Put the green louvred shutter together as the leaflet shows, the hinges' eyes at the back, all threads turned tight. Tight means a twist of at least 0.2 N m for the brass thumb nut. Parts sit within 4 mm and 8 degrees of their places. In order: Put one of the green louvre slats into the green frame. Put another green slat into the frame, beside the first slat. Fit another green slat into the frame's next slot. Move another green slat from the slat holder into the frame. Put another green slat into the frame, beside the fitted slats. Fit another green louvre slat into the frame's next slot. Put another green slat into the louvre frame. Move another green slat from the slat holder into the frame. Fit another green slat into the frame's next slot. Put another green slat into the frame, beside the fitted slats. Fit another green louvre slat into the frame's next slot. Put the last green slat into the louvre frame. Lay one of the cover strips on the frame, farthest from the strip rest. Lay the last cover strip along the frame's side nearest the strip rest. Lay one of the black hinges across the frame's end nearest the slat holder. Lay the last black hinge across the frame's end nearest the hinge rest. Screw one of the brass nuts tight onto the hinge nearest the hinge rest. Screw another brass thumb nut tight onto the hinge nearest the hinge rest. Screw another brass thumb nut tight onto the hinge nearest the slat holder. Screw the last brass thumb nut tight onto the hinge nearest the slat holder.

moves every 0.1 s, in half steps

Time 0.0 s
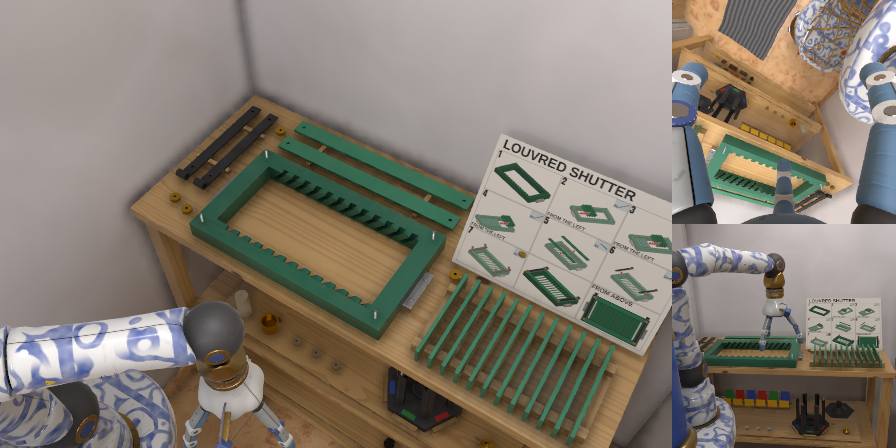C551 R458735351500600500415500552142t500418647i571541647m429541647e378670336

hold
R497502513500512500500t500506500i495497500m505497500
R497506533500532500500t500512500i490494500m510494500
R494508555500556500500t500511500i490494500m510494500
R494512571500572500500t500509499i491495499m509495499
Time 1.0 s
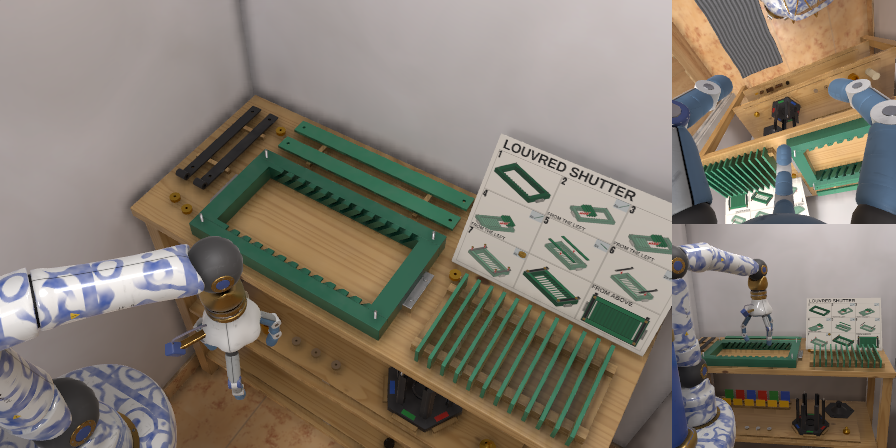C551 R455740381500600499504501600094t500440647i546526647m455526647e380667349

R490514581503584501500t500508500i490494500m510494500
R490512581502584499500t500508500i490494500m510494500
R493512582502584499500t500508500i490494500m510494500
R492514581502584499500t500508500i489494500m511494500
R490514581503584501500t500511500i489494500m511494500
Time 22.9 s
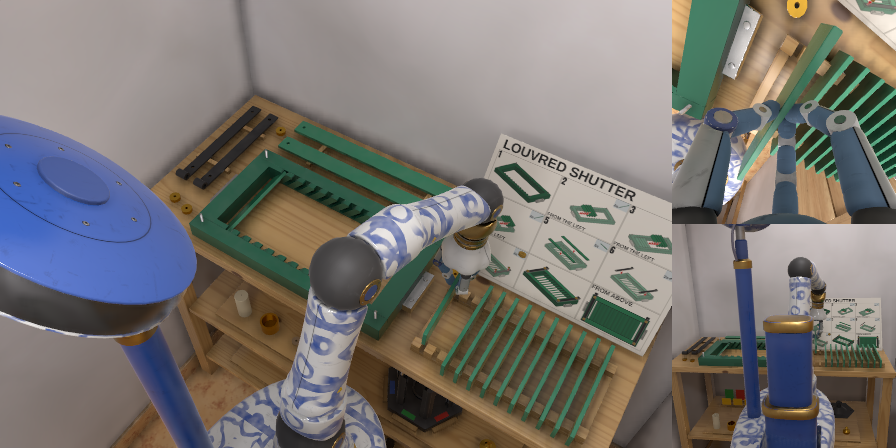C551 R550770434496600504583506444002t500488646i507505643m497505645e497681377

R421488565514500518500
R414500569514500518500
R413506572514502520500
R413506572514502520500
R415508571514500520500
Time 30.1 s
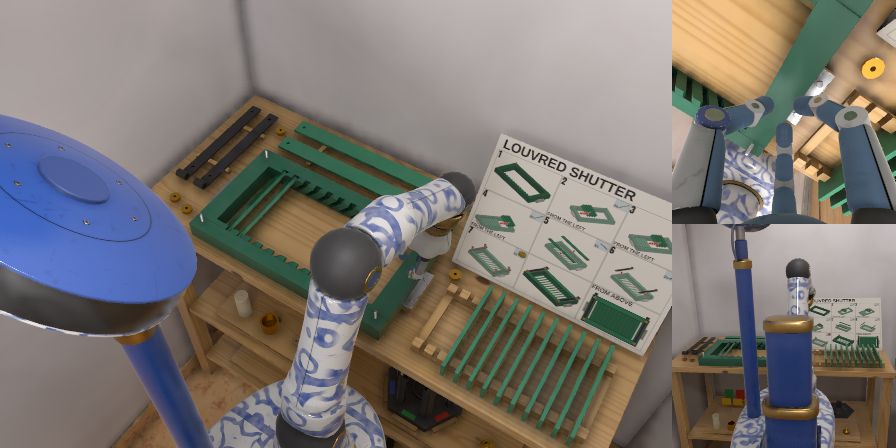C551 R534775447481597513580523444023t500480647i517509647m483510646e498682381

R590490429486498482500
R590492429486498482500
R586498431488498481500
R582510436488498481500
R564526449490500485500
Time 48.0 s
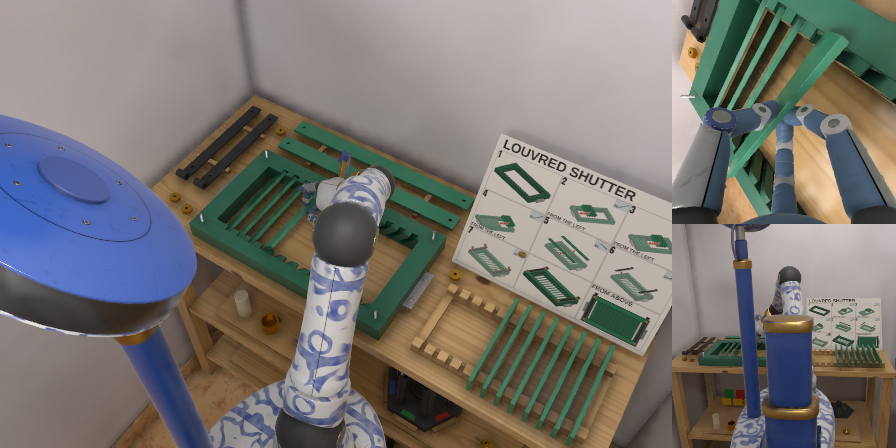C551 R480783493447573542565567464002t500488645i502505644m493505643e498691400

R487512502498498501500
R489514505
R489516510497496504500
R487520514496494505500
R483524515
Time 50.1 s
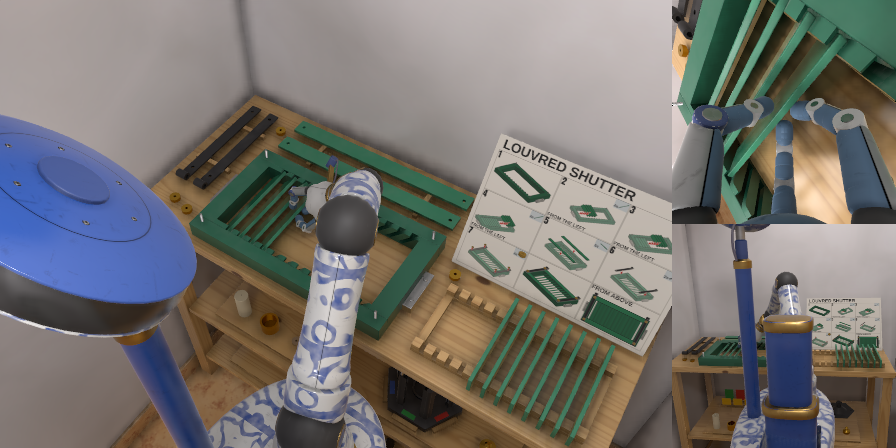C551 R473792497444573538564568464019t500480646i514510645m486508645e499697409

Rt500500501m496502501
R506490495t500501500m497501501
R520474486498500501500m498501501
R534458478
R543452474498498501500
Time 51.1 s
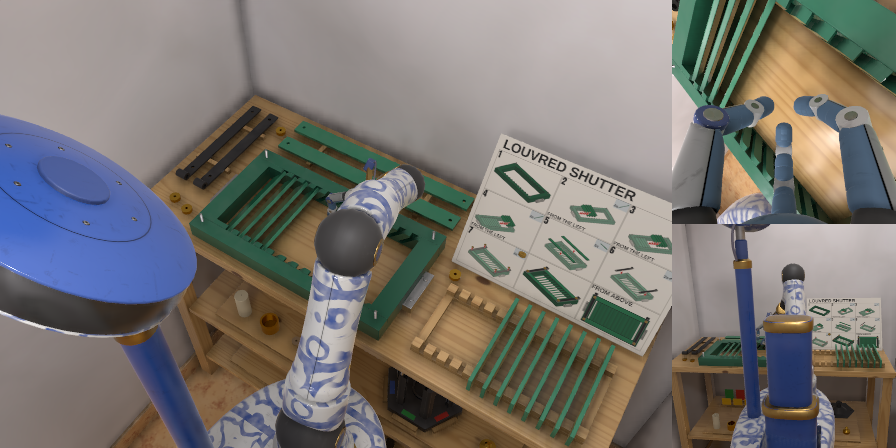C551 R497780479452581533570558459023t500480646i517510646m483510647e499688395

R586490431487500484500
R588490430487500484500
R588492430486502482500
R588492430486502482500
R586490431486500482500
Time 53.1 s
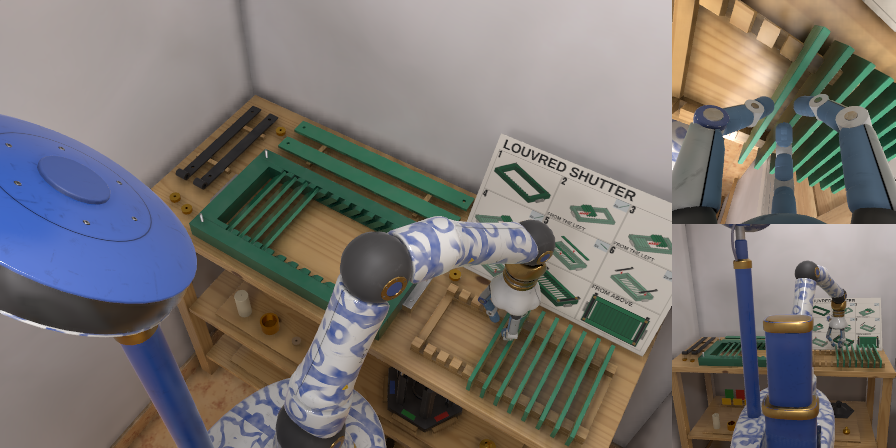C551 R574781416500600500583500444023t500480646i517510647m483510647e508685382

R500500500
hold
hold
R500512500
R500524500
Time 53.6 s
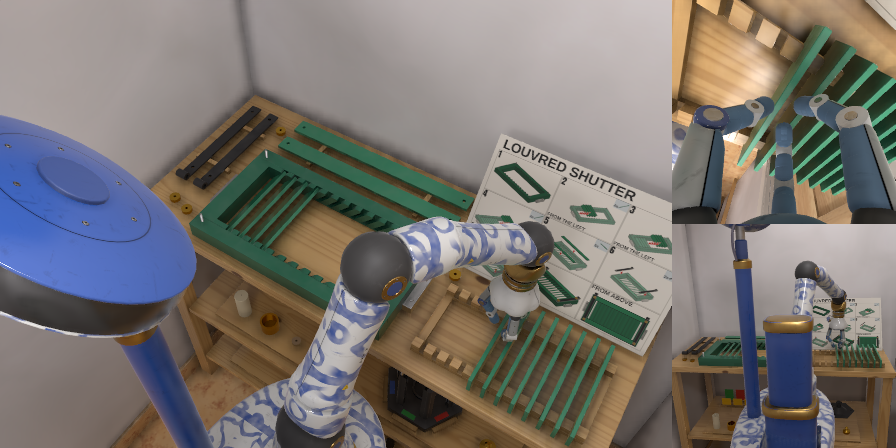C551 R574783416500600500583500444023t500480646i517510647m483510647e508685382

R500532500
R500528500
R500516500
R500506500
hold
hold
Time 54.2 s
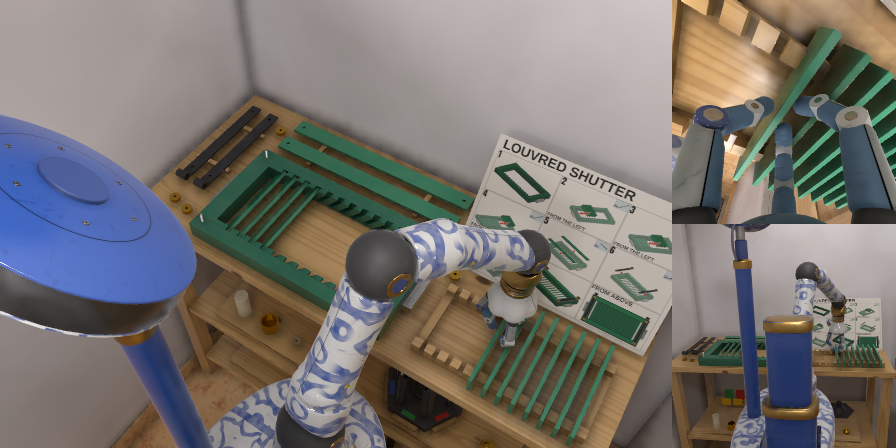C551 R574788416500600500583500444023t500480646i517510646m483510647e510687384

Rt500502500i498499500m503499500
Rt500504500i496498500m504498500
Rt500504500m505498500
Rt500504500i496497500m505497500
Rt500504500i496497500m505497500
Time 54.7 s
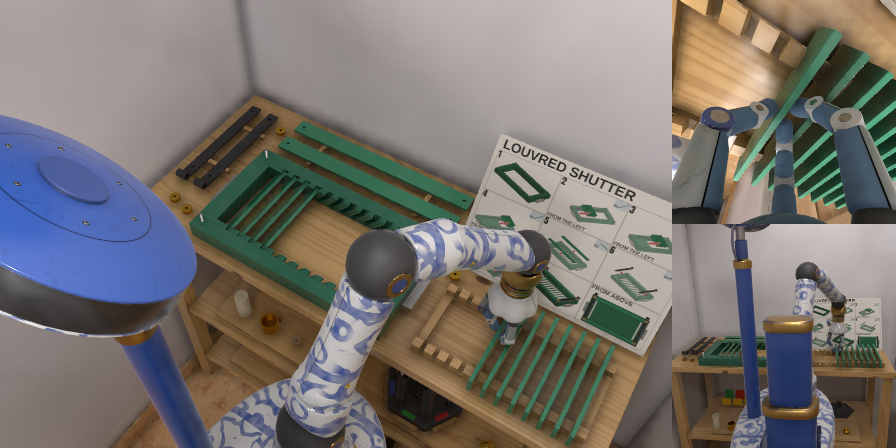C551 R574788416500600500583500444013t500485647i513507647m488507647e510687384

Rt500502500i496497500m505497500
Rt500499500i495497500m500499500
Ri495497499m499500499
Ri494496499
Rt500502499i496497499m501499499
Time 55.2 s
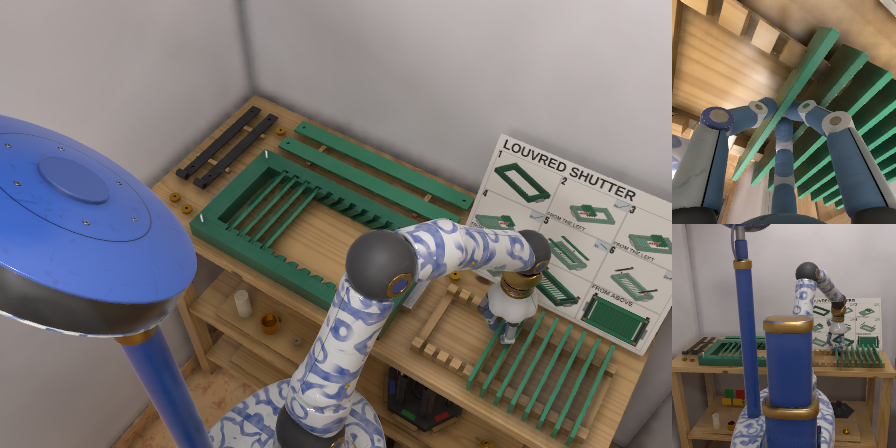C551 R574788416500600500583500444009t500483647i507505647m489506646e510687384

Rt500514493i485491489m516490490
Rt500525485i473483475m529483477
R500494500t500532477i467479463m535479465
R500472500t500531479i468480465m534480467
R498446501
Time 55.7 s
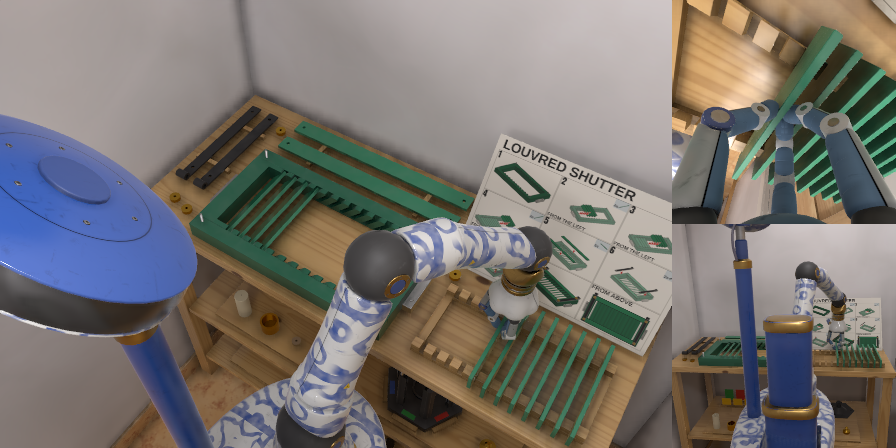C551 R574784416500600500583500444001t500486645i504504645m494504644e509686383

R492426506501500502500
R482420514503500505500
R461436533507500510500
R437462552510500515500
R423486564513500516500
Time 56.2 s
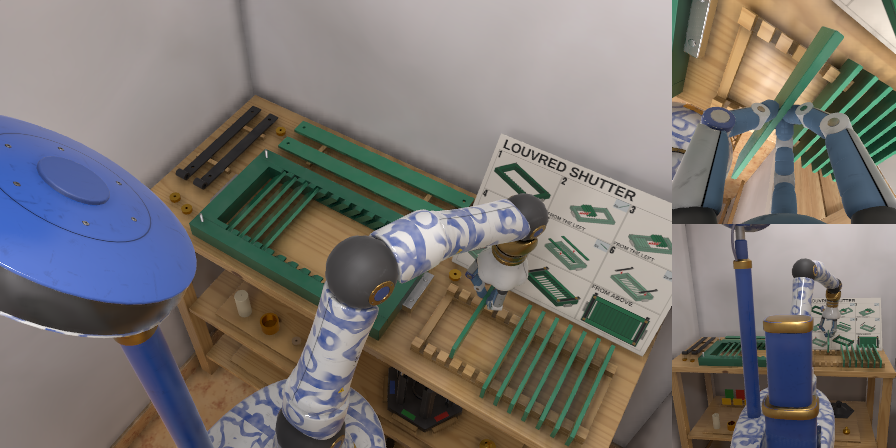C551 R563769425493600506582509444001t500486645i504504645m494504644e503683379

R416500568514500518500
R414506569514500520500
R415508571515500521500
R415506571515502521500
R414506569514502520500
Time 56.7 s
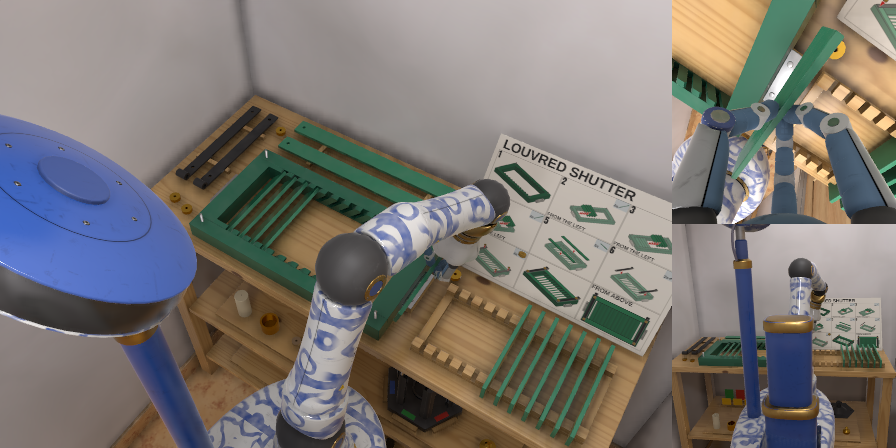C551 R541770444477596519579530446001t500486645i504504645m494504644e499682380

R414508569516500519500
R414508569516500519500
R415508571517500520500
R415508571517500520500
R415508571516500519500
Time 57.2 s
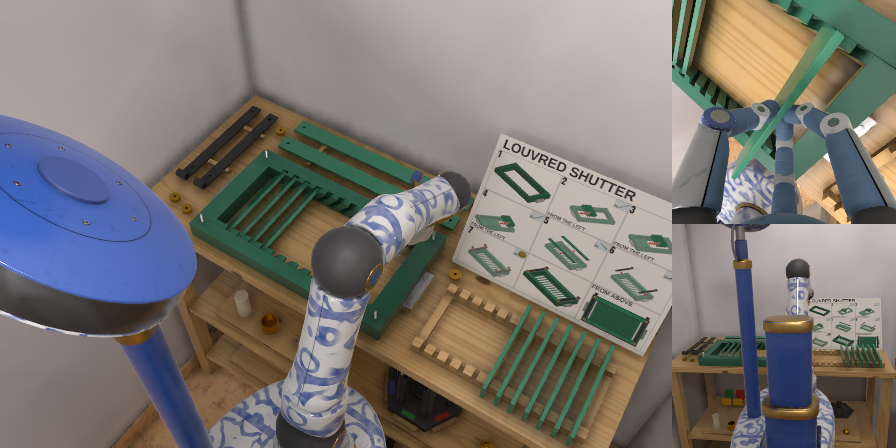C551 R518772463462587531573549452001t500487645i504504645m494504644e498683383

R414508569514500520500
R414508569514500520500
R417510570516502519500
R420518563514502515500
R430528556511502512500
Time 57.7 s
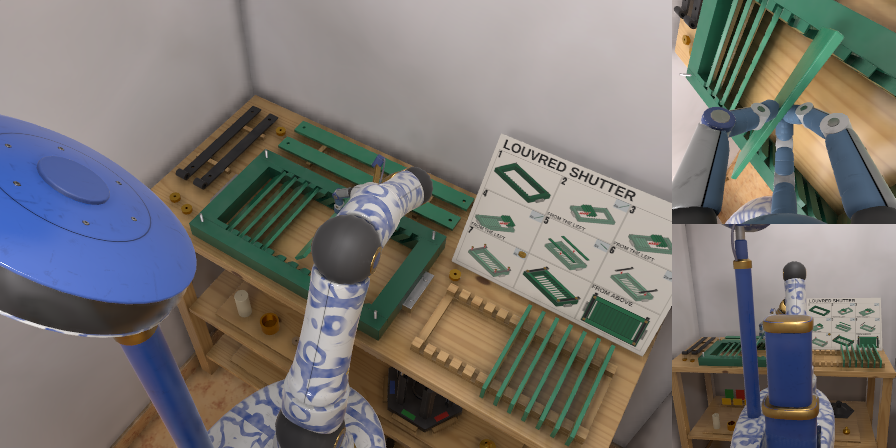C551 R496774481449576541564565459001t500487645i504504645m494504644e498686390

R444534544507500510500
R460534532
R481522516
R494508505
hold
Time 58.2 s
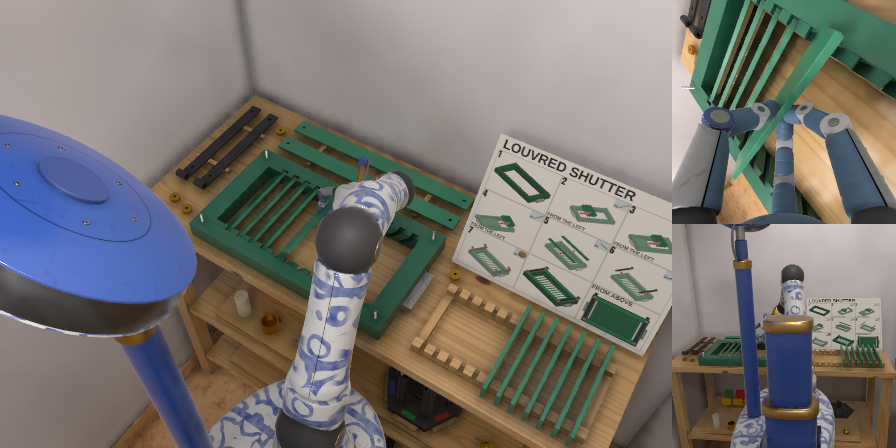C551 R489780487447573543562568460001t500487645i504504645m494504644e499689396

hold
R498504501
R495508503498502501500
R492512506
R490512507
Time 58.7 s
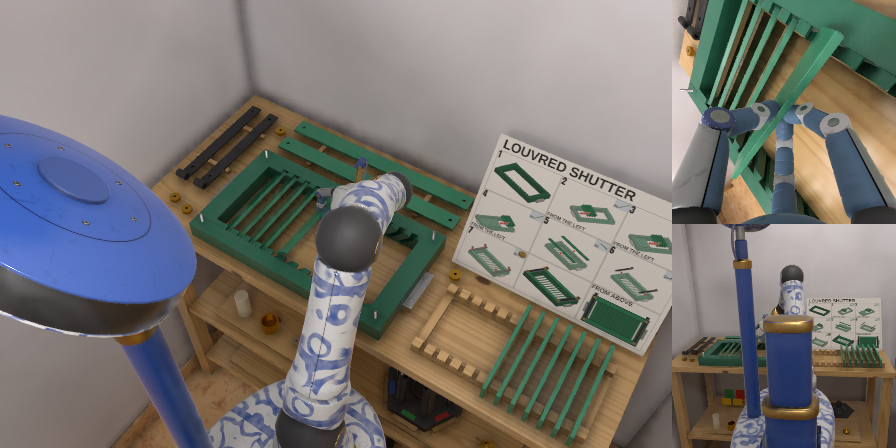C551 R487782488447573542561568459001t500487645i504504645m494504644e499689397

R488512504500498500500
R488512499498498501500
R489512501
R489514505498498501500
R488516511497496504500
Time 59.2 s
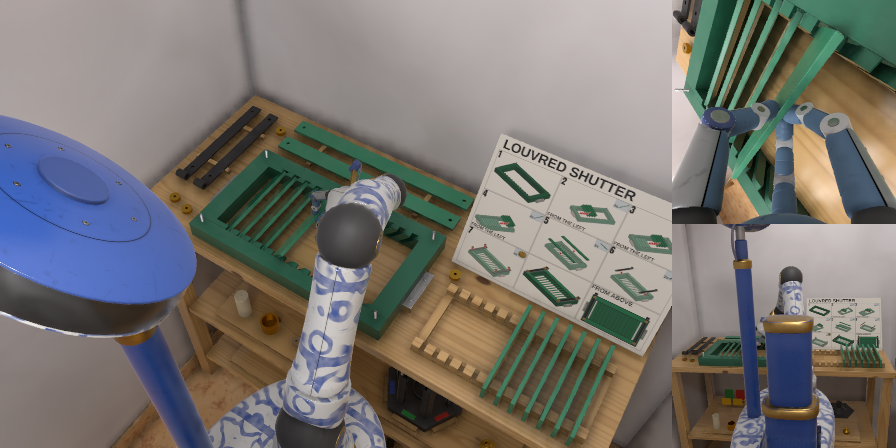C551 R484785489446574540562568460001t500487645i504504645m494504644e499691400

R487520514496496505500
R485522514496496502500
R482524514
R483522511
R487518509
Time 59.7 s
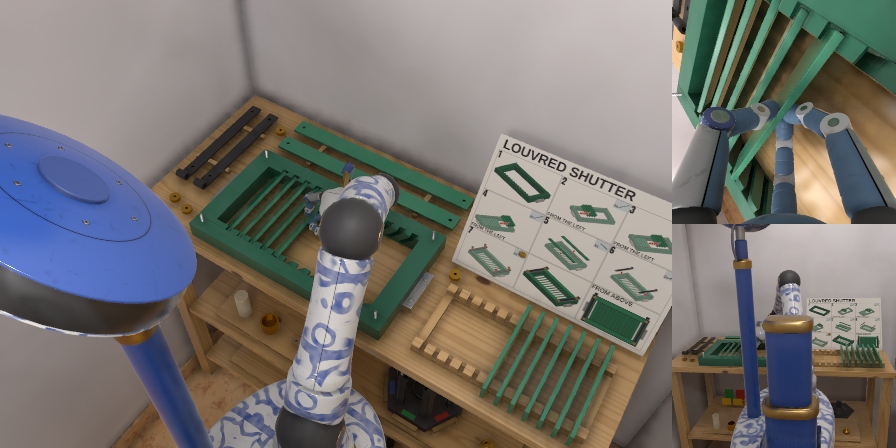C551 R480791492444574537562568460001t500487645i504504645m494504644e500695406

R491510505
hold
hold
hold
Rt500523486i474483476m526484477
Rt500508496i490494493m510494494
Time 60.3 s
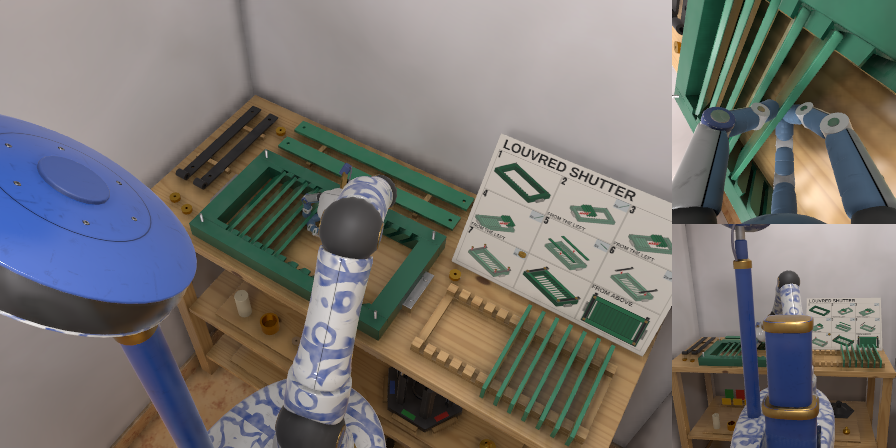C551 R479792493444574538562568460002t500486645i504504645m494504644e500696407

Rt500499500i501500500m500500501
Rt500499500i501500500m499501500
Rt500499499i501501499m499501499
Rt500499499i501501499m498501499
Rt500495500i505503500m494503500
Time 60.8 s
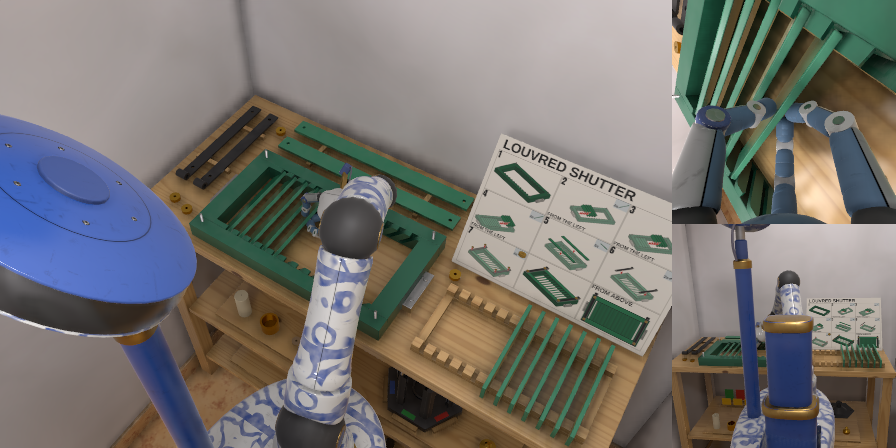C551 R479792493444574538562568460009t500483645i507506645m491506645e500696407

Rt500494501i509504501m493503501
Rt500496501i509504501m493503502
Rt500500501i506502501
R502496499t500502500i503501501m497501501
R514482493
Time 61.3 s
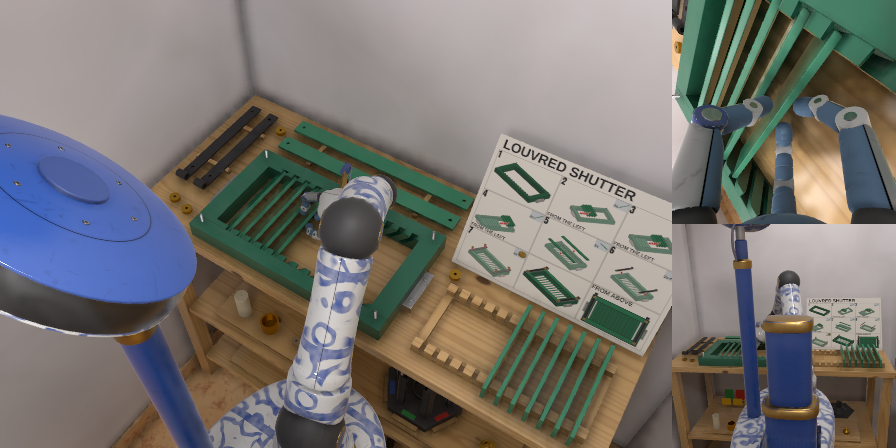C551 R480792492444574538562568460023t500479647i516510647m484509646e500695407

R528466484498498501500i501500500
R538456474
R546454467497498499500
R560462456495500494500
R575474444492500488500
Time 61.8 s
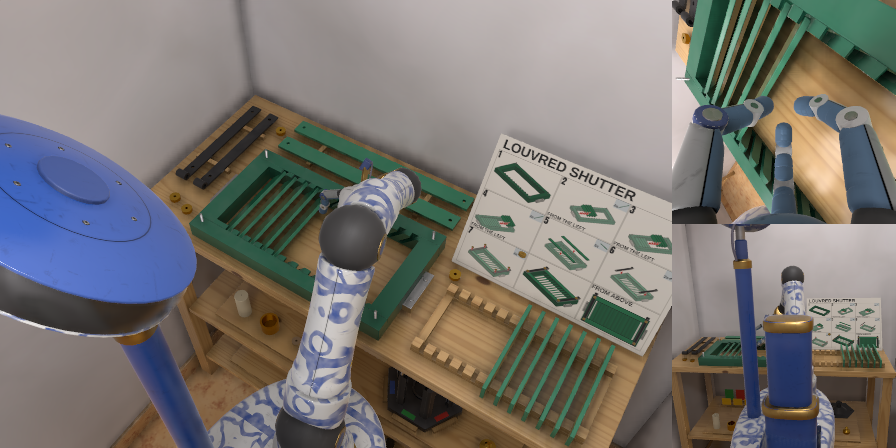C551 R493781483446576536564565458024t500480646i517510646m483510647e500690399

R582484436490500485500
R584490432487500484500
R585490429486500482500
R587490428486500482500
R586490431486500482500
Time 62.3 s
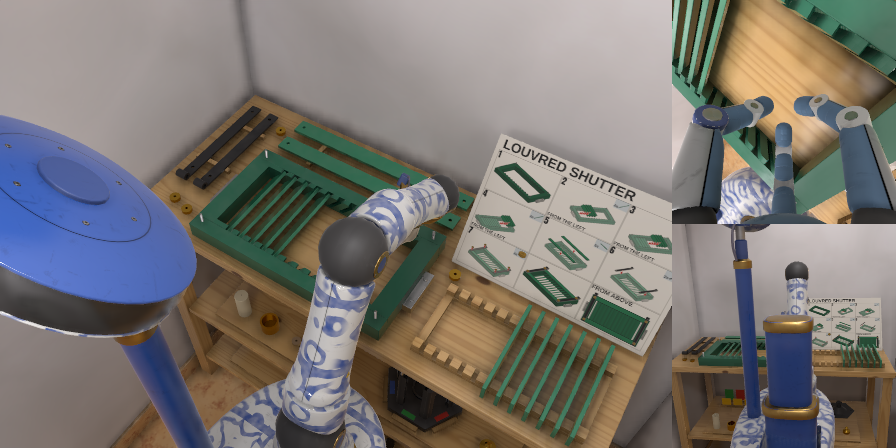C551 R515778465458586528572550452024t500480646i517510646m483510647e500686389

R586492431486498482500
R586492431488498481500
R588492430488500481500
R588490430486500482500
R588492430486500482500
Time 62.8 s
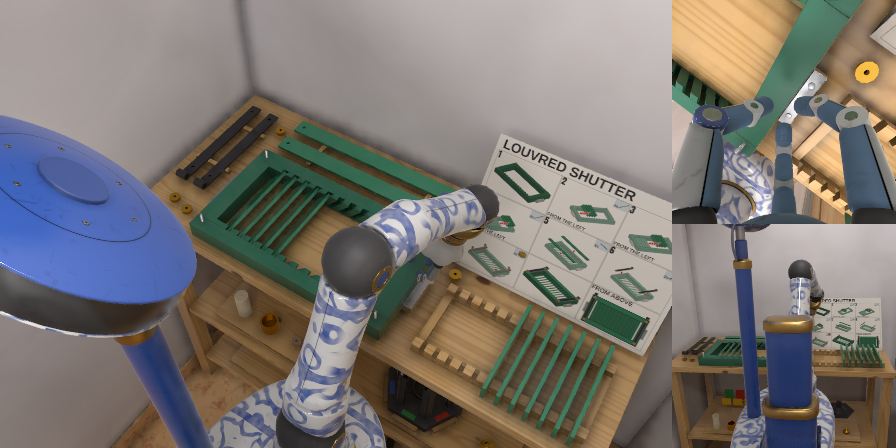C551 R536777448471594519578535448024t500480646i517510646m483510647e501684384

R588492430488500481500
R588492430488500481500
R586490431486500482500
R586490431486500482500
R588492430488500481500
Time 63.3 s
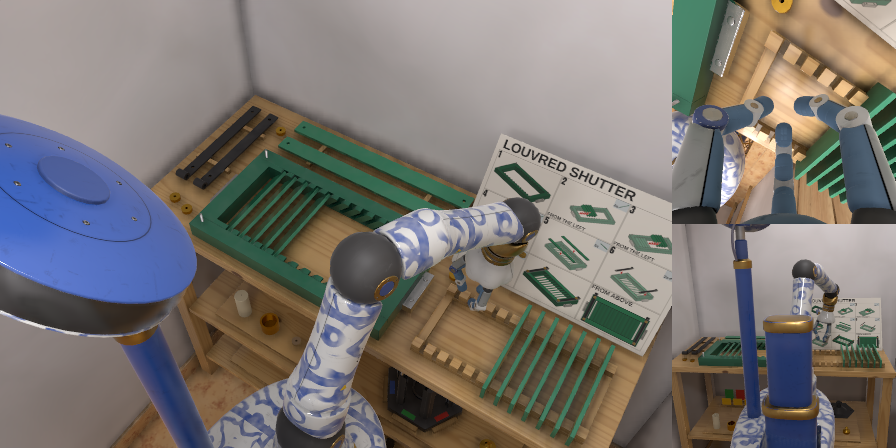C551 R561774427487599509582516445024t500480646i517510646m483510647e504684381

R586494431488500481500
R581506434488500481500
R572518443489500483500
R550536461492500488500
R526544480
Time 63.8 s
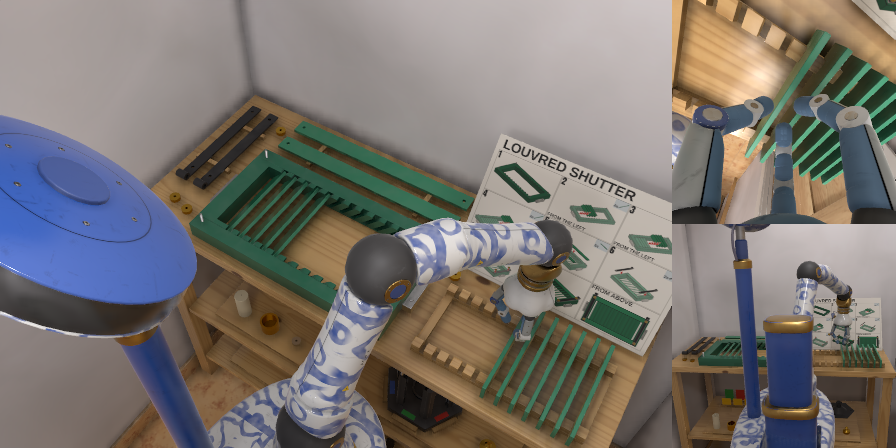C551 R578779413499600501583501444024t500480646i517510646m483510647e509686382

R509532491
hold
R500500500499500498500
hold
hold
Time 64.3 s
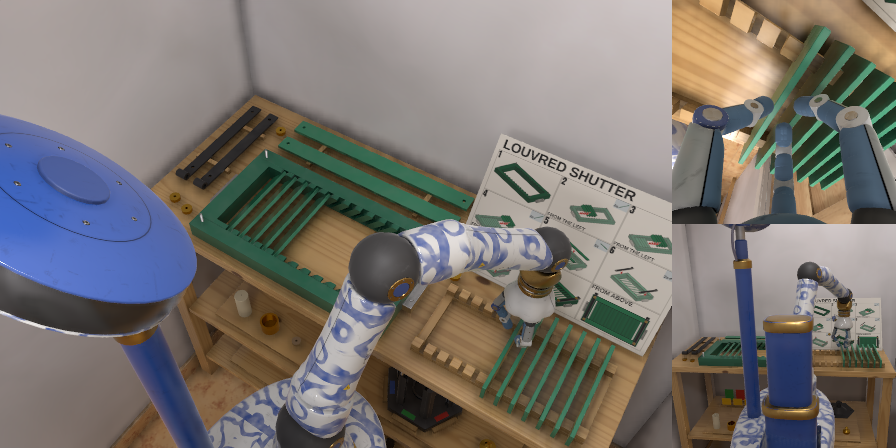C551 R579781412500600500583500444024t500480646i517510646m483510647e511687383

R500514500
R500526500
R500532500
R500528500
R500516500
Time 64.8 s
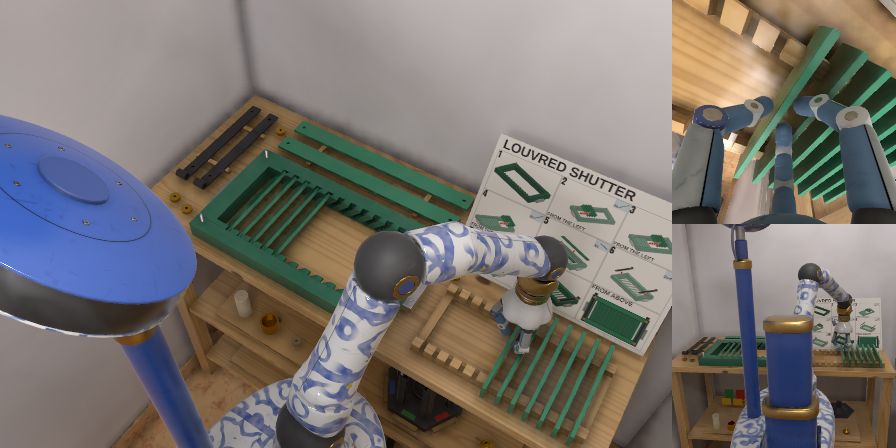C551 R579788412500600500583500444024t500480646i517510646m483510647e512688384

hold
R500500500
hold
Rt500502500i498499500m503499500
Rt500504500i496498500m504498500
Rt500504500m504498500
Rt500504500i496498500m504497500
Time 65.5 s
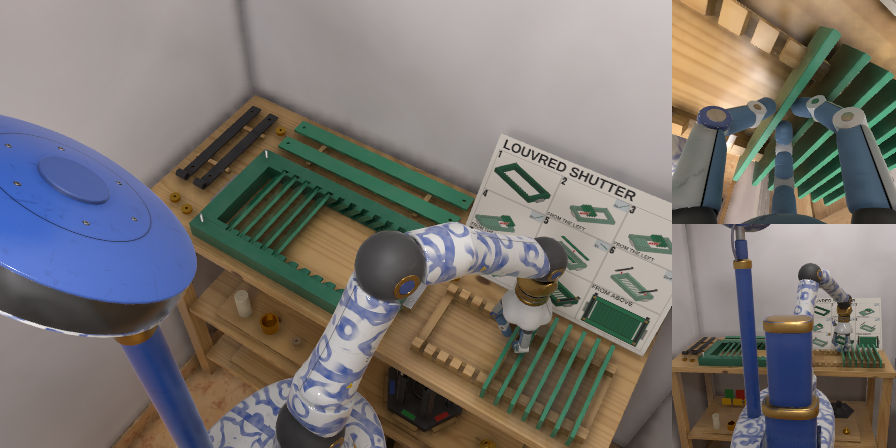C551 R579788412500600500583500444017t500483646i514508646m486508647e513688385

Rt500504500i496498500m505497500
Rt500504500i496498500m505497500
Rt500499500i496497500m500500499
Ri496497500
Ri495496499
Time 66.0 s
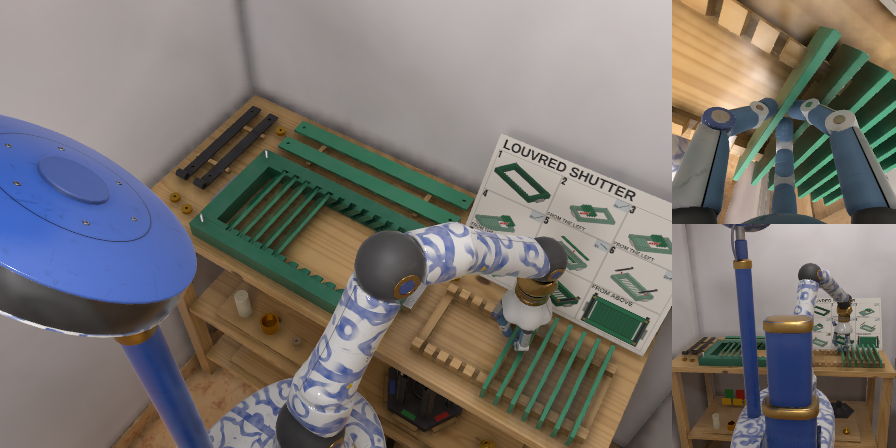C551 R579788412500600500583500444011t500484647i509506647m489507646e513688385

Ri495496499m499500500
Rt500507497i493495495m506496497
Rt500519490i479487483m521487486
Rt500529481i469481469m532481472
Rt500531478i468479465m533481468
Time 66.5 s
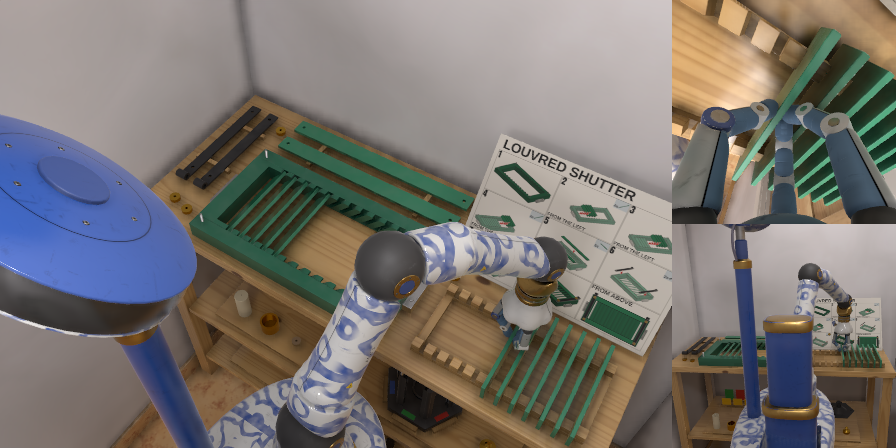C551 R579788412500600500583500444002t500486646i503504645m493504644e513688385

R500496500
R500472500t500530480
R500446500m531481469
R494426505501500502500
R484420513502500504500
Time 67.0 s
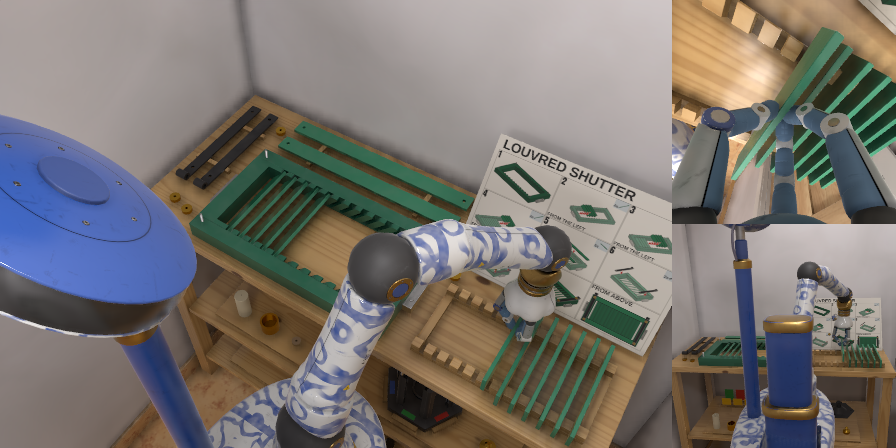C551 R579778413500600500583500444002t500487645i503504644m494504644e510686382

R461436533506500508500
R439460552512500514500
R423486564514500518500
R417500567514500520500
R414506569514500520500
